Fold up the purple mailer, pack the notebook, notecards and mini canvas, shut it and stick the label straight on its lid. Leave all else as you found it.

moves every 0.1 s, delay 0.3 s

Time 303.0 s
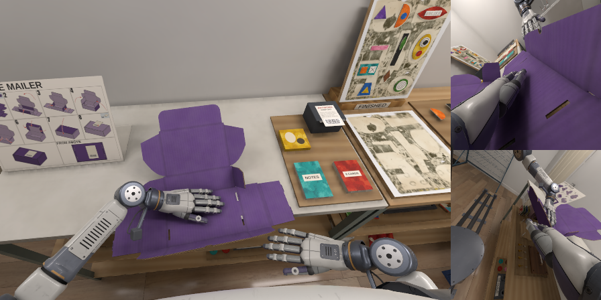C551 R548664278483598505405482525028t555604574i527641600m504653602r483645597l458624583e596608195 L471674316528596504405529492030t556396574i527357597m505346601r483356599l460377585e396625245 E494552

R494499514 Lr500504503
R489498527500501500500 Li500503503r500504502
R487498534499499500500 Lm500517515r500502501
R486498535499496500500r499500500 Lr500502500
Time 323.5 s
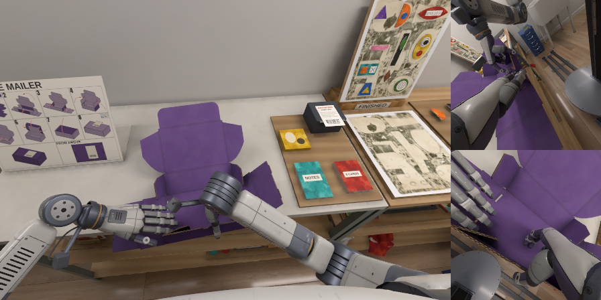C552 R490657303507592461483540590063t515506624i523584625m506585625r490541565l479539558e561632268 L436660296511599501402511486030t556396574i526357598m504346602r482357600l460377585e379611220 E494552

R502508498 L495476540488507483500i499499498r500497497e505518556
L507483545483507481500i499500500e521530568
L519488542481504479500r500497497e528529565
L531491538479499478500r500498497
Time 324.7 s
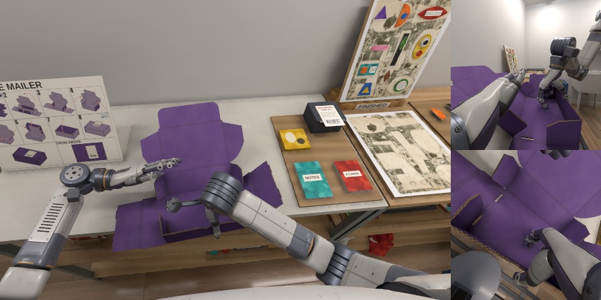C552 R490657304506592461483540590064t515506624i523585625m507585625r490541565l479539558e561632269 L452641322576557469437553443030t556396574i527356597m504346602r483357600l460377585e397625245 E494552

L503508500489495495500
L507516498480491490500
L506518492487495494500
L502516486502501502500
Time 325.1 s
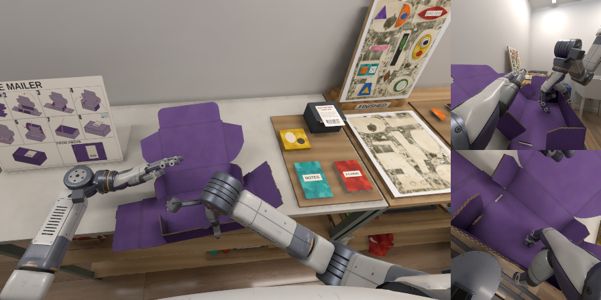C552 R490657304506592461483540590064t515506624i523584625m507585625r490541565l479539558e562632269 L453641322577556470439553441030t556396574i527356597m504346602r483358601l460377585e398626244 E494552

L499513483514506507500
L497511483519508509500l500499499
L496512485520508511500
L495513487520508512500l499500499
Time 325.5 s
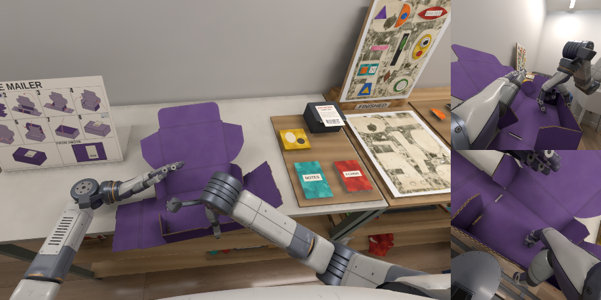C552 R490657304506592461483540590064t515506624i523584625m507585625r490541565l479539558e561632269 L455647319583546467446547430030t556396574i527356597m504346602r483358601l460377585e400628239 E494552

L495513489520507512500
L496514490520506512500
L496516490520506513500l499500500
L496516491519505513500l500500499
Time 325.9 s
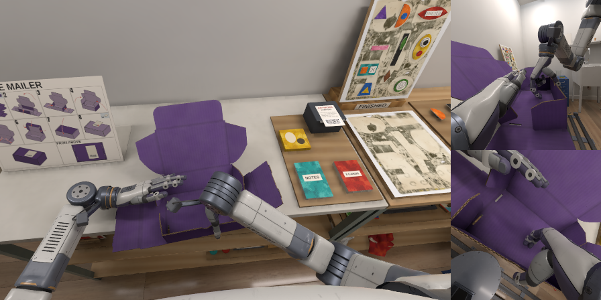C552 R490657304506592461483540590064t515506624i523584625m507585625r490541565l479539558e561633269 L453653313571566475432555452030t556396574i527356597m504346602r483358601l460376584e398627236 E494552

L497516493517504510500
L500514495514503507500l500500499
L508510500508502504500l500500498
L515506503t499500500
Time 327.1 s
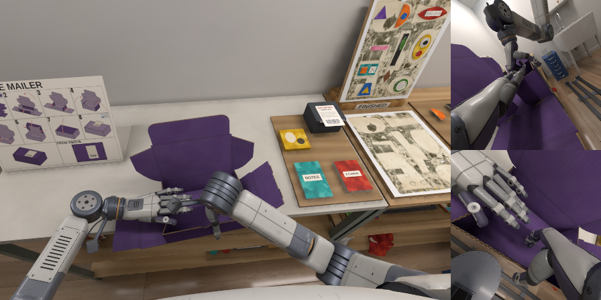C551 R490656304506592461483540590067t515504625i523585625m506586625r490541565l479539558e561633269 L454663309550586503415550485029t556395573i527356597m504346602r483358601l459376582e397626229 E494552

R502507497t500495500i501515499m500513500 Ll501501503
R502500496i501517499m500514500e504497507 Lt502503503
R502494495i501518498m500514500e506493515 Lt502502503l500501502
R502488497i502516497m500511499e507491520 Lt504503503l500501502
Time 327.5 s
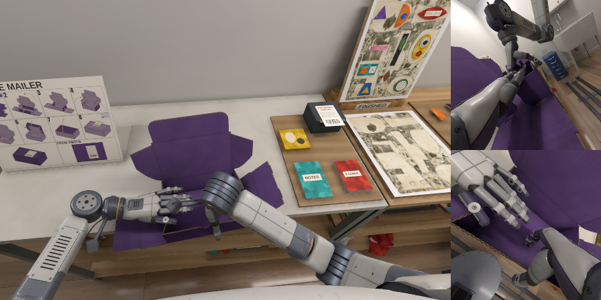C551 R490656304506592461483540590069t515502625i523586626m506587625r490541566l479539559e561633269 L454662309551586502415550485029t554395574i527356597m504346602r483358601l459375580e397626229 E494552

R502481497i500503499m500504499e503491520 Ll500502502
R500470499i500494501m500496500e501487527 Lt502502503l500502502
R500462501i499492502m500494501e507471549 Ll500502502
R500457502m500494501e513454567 Lt502502502
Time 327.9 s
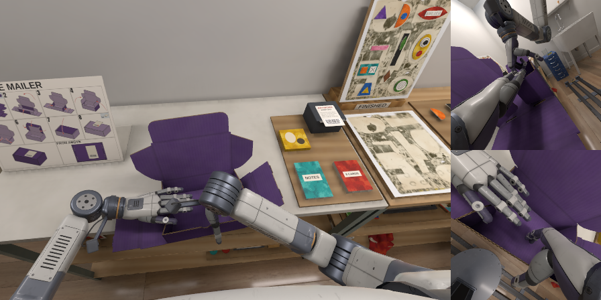C552 R490653301508591459484542589091t515497624i524604624m506602625r490541566l479539559e563630273 L454662309551586502415550484030t555396574i527356597m504346602r483358601l460376582e397626228 E494552

R504458503500498500500i500497500e514446564 Lt503503503l500498499
R512469508504485504500e529455540 Lt502502502
R521485514510470508500e551468512 Lt501502502l500500501
R528494517513462511500e566474493 Lt501502503l500503504
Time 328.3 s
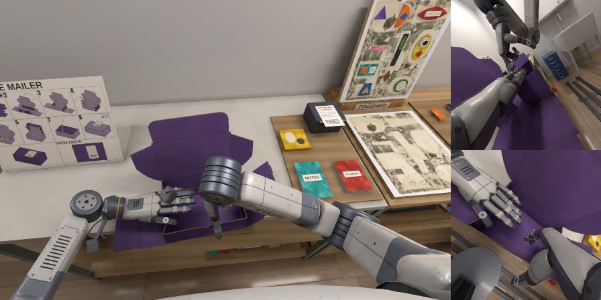C552 R490639301508591459483542589085t515497625i524598625m506598625r490541566l479539559e566619292 L454662309551586502415550484030t556396574i527356597m504346602r483358601l460377584e397626229 E494552

R530495519514460512500 Lt501502503l500502503
R531495520514460512500 Ll500502502
R532495519513461513500 Lt501502502l500501501
R536494518510465513500 Lt502502502
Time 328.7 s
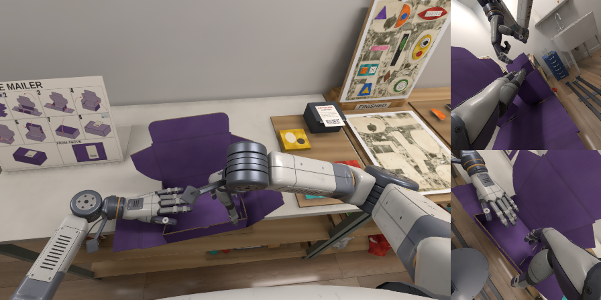C552 R498630307511596474450528582084t515497624i524596625m506597625r490541566l479539559e585604301 L454662309551586503415550485030t556396575i527356597m504346602r483358601l460376584e397626228 E494552

R541492518507469513500 Lt501502502l500502502
R543492518504473513500 Ll500502502
R543492517502476513500
R542492517502477513500
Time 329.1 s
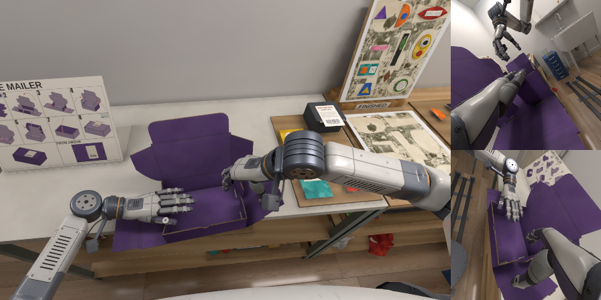C552 R509628314504600495414506550084t515497624i524596625m506597625r490541566l479539559e612590288 L454662309551586503415550485030t556396575i527356597m504346602r483358601l460377585e397626228 E494552

R545495517502478514500e513493477 Lt501502502
R551502518501478516500 Lt501501502l500500499
R553513517500482519500 Lt503502502l500499499
R553523517499488521500 Lt503502502l499500500
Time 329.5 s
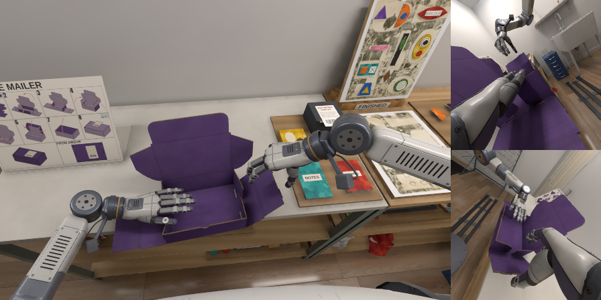C552 R527625320487599499402488514084t515497624i524596625m506597625r490541566l479539559e626577275 L454662309551586503415550485030t555396575i527356597m504346602r483358601l460379587e397626228 E494552

R537530511497494519500 Ll500499500
R514532504497498516500
R493528499498500512500
R482521496498501507500 Ll499500499
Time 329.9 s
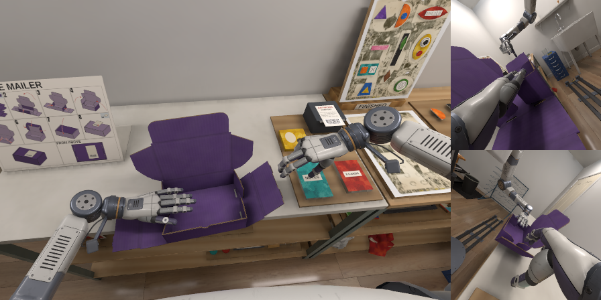C552 R550628328461592494409460487084t515497624i524596625m506597625r490541566l479539559e628579268 L454662309550586503415550485030t556396574i527356597m504346602r483358601l460377585e397626228 E494552

R484512497499501504500 Ll499500500
R492506498 Ll499500499
Ll500502501
Lt501502501l501503503
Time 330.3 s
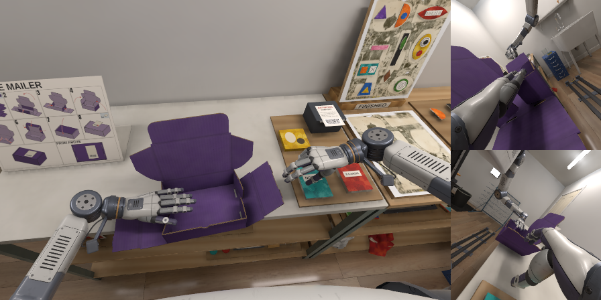C552 R550639328444583491418444488084t515497624i524596625m506597625r490541566l479539559e624588268 L454662309550586503415550485030t556396575i527356597m504346602r483358601l460377585e397626228 E494552

Lt501501501l501504504
Ll500500498
Ll499498497
R499499500 Ll498497495
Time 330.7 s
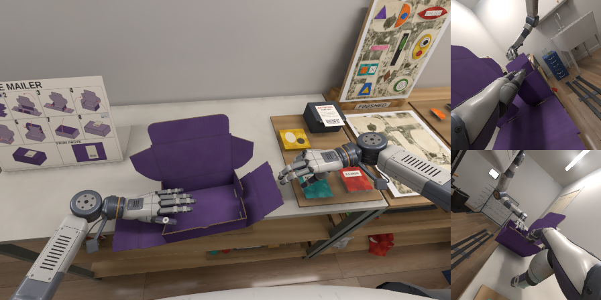C552 R548640328443582491419442488084t515497624i524596625m506597625r490541566l479539559e623590268 L454662309550586503415550485030t555396575i527356597m504346602r483358601l460378587e397626228 E494552

R499499499 Ll498498495
Ll499498495
Ll499499496
Lt502502502l500500498
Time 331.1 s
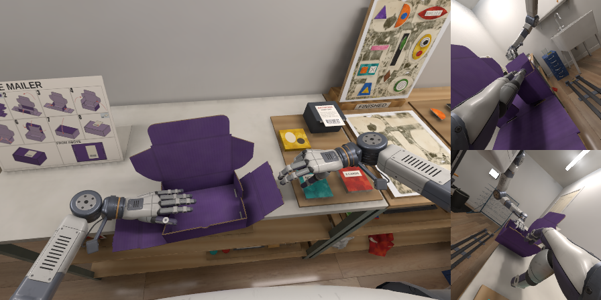C552 R548640328443582491419442488084t515497624i524596625m506597625r490541566l479539559e623590268 L454662309550586503415550485030t555396574i527356597m504346602r483358601l461379588e397626228 E494552

Ll500499498
R494501500t500509500i500489500m500491500
R480504497t500512500i500488500m500488500 Ll500499499
R467502494500499500500i500494500 Lt501502503
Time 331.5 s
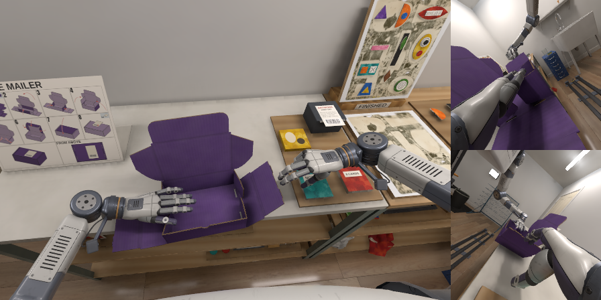C552 R548640327443582491419442488084t515497624i524596625m506597625r490541566l479539559e624589268 L454662309550586502415550484029t556396574i527356597m504346602r483358601l459377583e397626228 E494552

R463494494500498501500t500504500i500497500e493505508 Ll500500501
R464487495500498501500i500497500
R466485495500498502500t500506500i499494500m500497499r500500499l500500499 Lt501503503l501500502
R467487494499498502500t500513499i499492500m500494499r500500497l500500497
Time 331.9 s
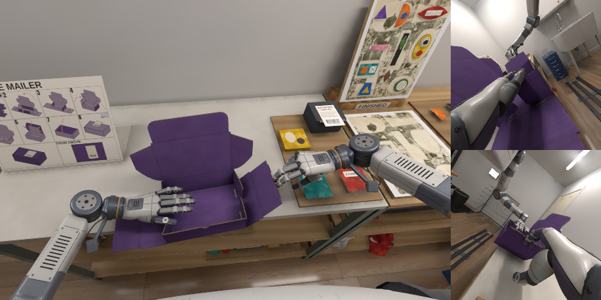C552 R541641326443582491419442488063t515507625i524586625m506586625r490541566l479539559e622592269 L454662309551586502415550484030t556396574i527356597m504346602r483358601l459376582e397626228 E494552

R470490494499499503500t500501500i500501500m500501500r500500501l500500501 Lt501503503l501501502
R472494495499500503500t500496500l500500501 Lt500502503
R473499495499500504500m500505501r500500502 Lt502502502l500501502
R473504495500500504500m500503500e490512505 Lt501502503l500501502
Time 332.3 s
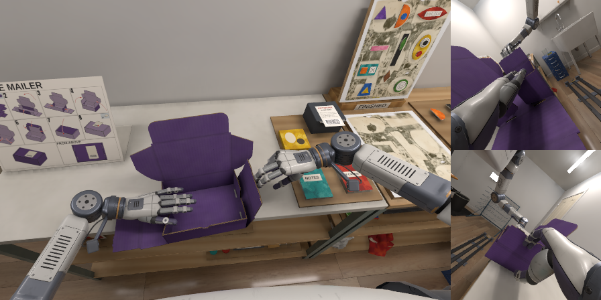C552 R526635324442580489421441485053t515513624i523581625m506581625r490541565l479539558e619594272 L454663309551586502415550484030t555396574i527356597m504346602r483358601l460376583e397626228 E494552

R475510495m500503500 Lt503502502
R478514496
R482520497500500498500 Lt502502502
R487521498500500496500
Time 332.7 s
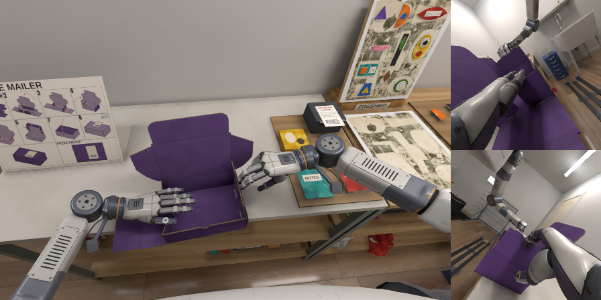C552 R515634322438577488424437486059t515510625i524583625m506584625r490540566l478539559e615599275 L454662309550586502415550484030t554396575i527356597m504346602r483358601l460376584e397626228 E494552

R492516499501500496500m500499501 Lt503502502l499501501
R497509500501501497500
Rm500496500
R500502501m500495500
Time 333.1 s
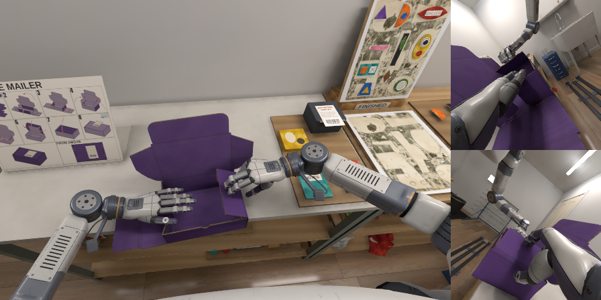C552 R508640320438578488424437485061t515509625i524584625m506587625r490540566l478539559e610603276 L454662309550586503415550484030t554396575i527356597m504346602r483357601l461377585e397626228 E494552

Rm500494500 Lt502502502
hold
Rm499495499
Rt500502500i500497500m500495499 Lt502502502
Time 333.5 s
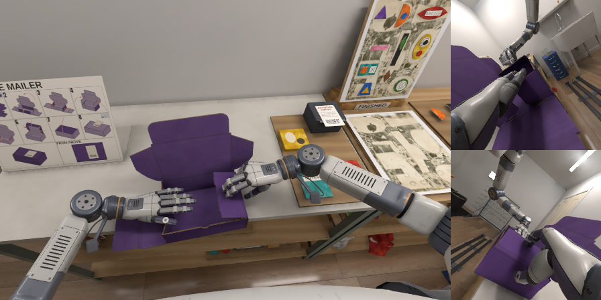C552 R507643320441580489422440486062t515509624i524584625m506588626r490540566l478539559e610604277 L454662309550586503415550485030t556396575i527356597m504346602r483357601l460378586e397626228 E494552

R499503501500500499500t500512500i500488500m500487499 L501506498498500500500
R497505500500499498500i500488500m500488500 L501506497496500500500
R497506500500499497500t500511500i500488500m500488500 L501506496494500499500
R499505501500500497500t500498500i500495500m500490500 L501507495494500499500l501500500
